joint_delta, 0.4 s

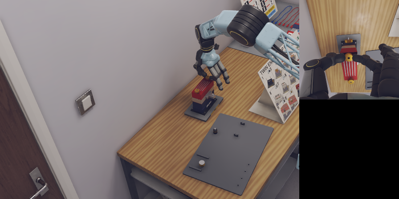R joints -19 53 -41 87 39 55 146, 808 -95 158, 0 -1 -100, -100 -1 0, 17, tips 0 -22 157, 30 95 176, 0 18 160, -30 96 176. Torso joints 556. Camera -174 1180 1424, 58 -50 -65, -73 -66 -14

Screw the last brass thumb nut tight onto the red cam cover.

R487508479499519510594485t500502499i500500500m500494497r500500500
